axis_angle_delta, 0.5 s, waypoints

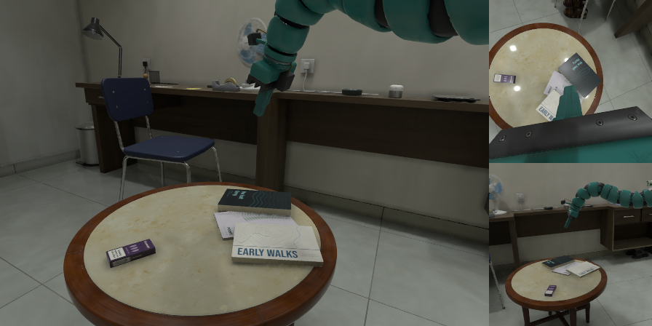R 864 -70 768, 47 11 -88, 55 -81 19, 0. Camera 220 160 852, 91 -28 -30, -28 -96 3

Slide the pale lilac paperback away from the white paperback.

position: 0.0 -0.1 -12.4; rotation: -0.57 0.08 -0.82 0.1
